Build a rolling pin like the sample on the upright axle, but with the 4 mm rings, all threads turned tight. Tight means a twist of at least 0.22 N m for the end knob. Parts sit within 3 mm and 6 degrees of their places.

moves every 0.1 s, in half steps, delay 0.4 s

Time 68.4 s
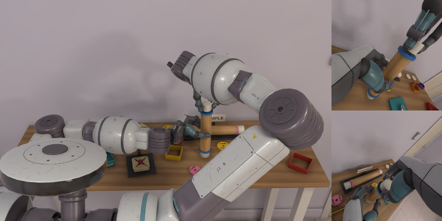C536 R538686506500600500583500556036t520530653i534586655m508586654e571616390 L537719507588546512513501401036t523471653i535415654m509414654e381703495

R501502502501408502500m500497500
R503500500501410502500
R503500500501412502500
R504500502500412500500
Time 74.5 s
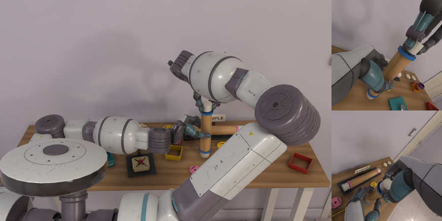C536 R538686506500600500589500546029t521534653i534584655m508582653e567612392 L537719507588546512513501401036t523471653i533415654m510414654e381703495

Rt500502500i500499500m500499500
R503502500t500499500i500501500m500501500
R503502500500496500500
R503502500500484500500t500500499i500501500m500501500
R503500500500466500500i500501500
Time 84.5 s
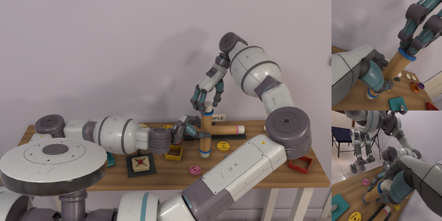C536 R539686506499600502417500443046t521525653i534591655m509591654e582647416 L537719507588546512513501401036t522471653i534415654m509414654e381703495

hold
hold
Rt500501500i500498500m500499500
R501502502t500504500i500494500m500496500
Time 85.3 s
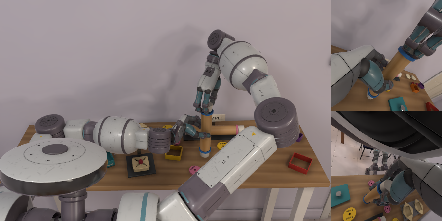C536 R539686506500600500439500421045t521525653i534590655m509591654e577645425 L537719507588546512513501401036t522471653i534415654m509414654e381703495

Rt500499500i500500499m500496500
Rt500501500i500498499m501500500
Rt501514497i499491498m500495498
Rt502526493i498485497m499490496
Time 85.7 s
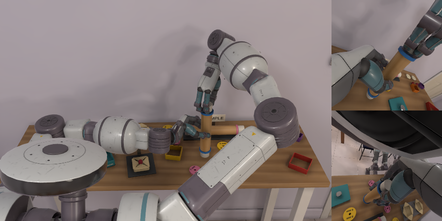C536 R539686506500600500439500421034t522529653i534583655m509585654e577645425 L537719507588546512513501401036t522471653i534415654m509414654e381703495

R501500502500508500500t502527492i498485496m499488495
R503500500500544500500i498485496m499488496
R502500499500584500500t503526493
R503500498501610502500t503528492i497484495m500487495
R503500498501616502500t504531490i497483495m500485495
R503500500501618502500t505535488i496481494m500483494
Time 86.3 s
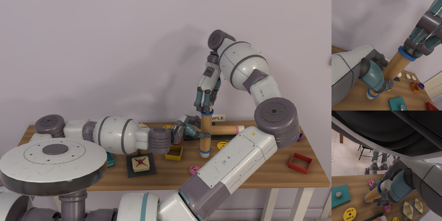C536 R539686506500600500436500423030t521532653i534581655m509584654e577645425 L537719507588546512513501401036t522471653i534415654m509414654e381703495

R502500499502616503500t505537487i496480493
R502500499502612503500m499483493
R502500499502606503500i497480493
R501500502503598500500
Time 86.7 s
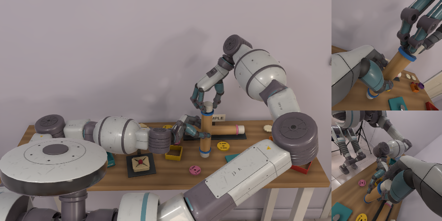C536 R539686506501600499401501486030t521532653i535580655m509583654e585647410 L537719507588546512513501401036t522471653i534415654m509414654e381703495

R498500501503594500500
R500500500503590500500
R500500500503590500500
R501500502502590499500
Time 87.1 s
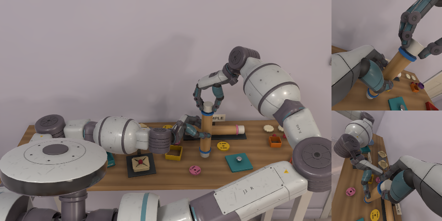C536 R539686505500600499418501557029t521532653i534580655m509583654e593653391 L537719507588546512513501401036t522471653i534415654m509414654e382703495

R498500501502590499500e481450481
R498502501502590499500
R500502503502592499500
R501502502499596498500
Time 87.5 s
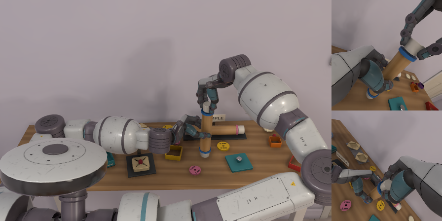C536 R539686505500600499466500594029t521532653i535580655m509583654e595654380 L537719507588546512513502401036t522471653i534415654m509414654e382703495

R500502503499600498500
R500502503499606498500
R500502503499610498500e395384570
R500502503499584498500e424428563
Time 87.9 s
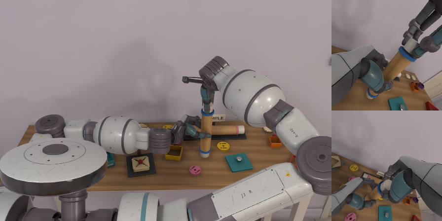C536 R539686505499600500527500596029t521532653i535580655m509583654e590641378 L537719507588546512513502401036t522471653i534415654m509414654e382703495

hold
R503502500499510498500t506536487
Rt505534488i497481494m500484494
Rt505536487i496480493m499483493
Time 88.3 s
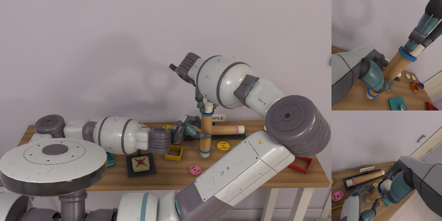C536 R538686506499600500584501554029t521532653i535580655m509583654e572617387 L537719507588546512513502401036t522471653i534415654m509414654e382703495

Rt504532489i496482494m499485494
Rt504526493i497485496m499488496
Rt504529491i497483495m500486495
Rt504528492i498484495m500487496
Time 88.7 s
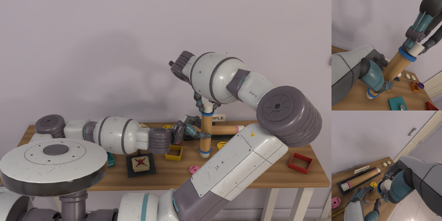C536 R539686505500600500589500546029t522532653i535580655m509583654e568613391 L537719507588546512513502401036t522471653i534415654m509414654e381703495

Rt501513497i499492498m500494498
R501502502t499500500i499500500m499500500
Rt499500500i499501500m500501500
R501502502500498500500t499500500
R501502502500488500500t500500499i500501500m500501500
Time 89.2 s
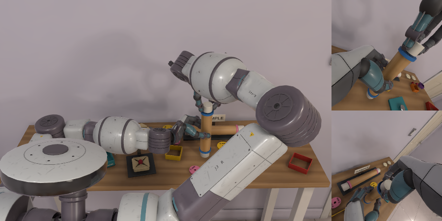C536 R538686506500600500589500546030t523532653i534581655m508583654e567613391 L537719507588546512513501401036t522471653i534415654m509414654e381703495

R503502500500474500500t500499500i500501500m500502500
R504502499500446500500t500495499i500506499m500506499
R503502498500416500500t500493500i500510499m501508500
R504502499500400500500t500496500m501505500
R504500499501398502500i500503500m501501501
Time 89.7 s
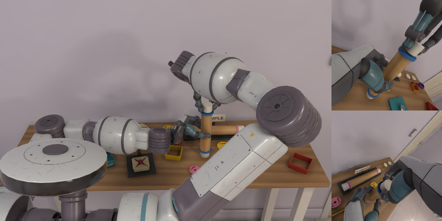C536 R538686506500600500587500549034t522530653i534583655m508585654e568614391 L537719507588546512513501401036t522471653i534415654m509414654e381703495

R504500502501404502500i500499500
R503500500501408502500t500501500m500499500
R503502500501410502500
R504502502500410503500
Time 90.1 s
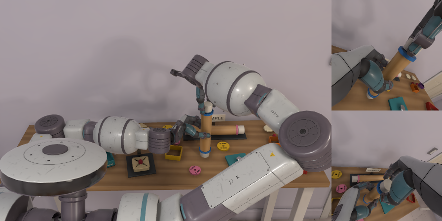C536 R539686505501600499554500584048t522524653i534592654m509592654e582629382 L537719507588546512513501401036t522471653i534415654m509414654e381703495

R504500502500410503500
R502500503500410500500
R502500503500410500500
R502502503498408501500
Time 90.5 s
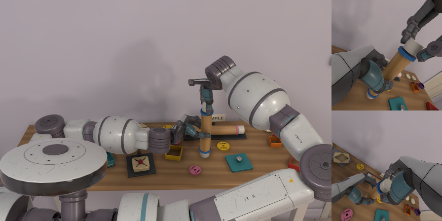C536 R539686505501600500492500600046t522525653i534591654m509591654e593650379 L537719507588546512513501401036t522471653i534415654m509414654e381703495

R502502503498402501500
R501502504498398501500
R501500504498392501500
R498500504497390500500
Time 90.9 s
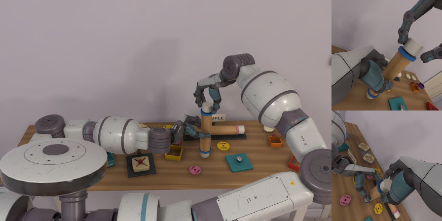C536 R539686505501600501436500576046t522525653i534591654m509591654e595656384 L537719507588546512513501401036t522471653i534415654m509414654e381703495

R498502504497388500500
R498502504498388497500
R498502504498388497500
R498502504498394497500
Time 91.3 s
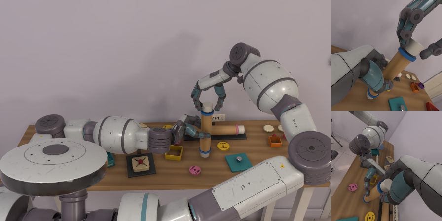C536 R540686506500600501402500518046t522525653i534591654m509591654e591652398 L537719507588546512513501401036t522471653i534415654m509414654e381703495

R498502504496428498500
R500500503496468498500
hold
hold
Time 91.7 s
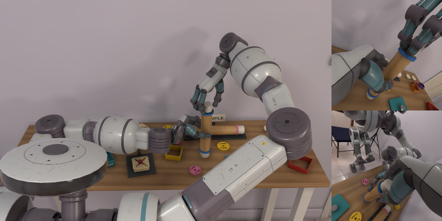C536 R539686506500600502417501445046t522525653i534591654m509591654e581646417 L537719507588546512513501401036t522471653i534415654m509414654e381703495

hold
hold
Rt500502500i500497500m500497500
Rt500504500i500495500m500495500
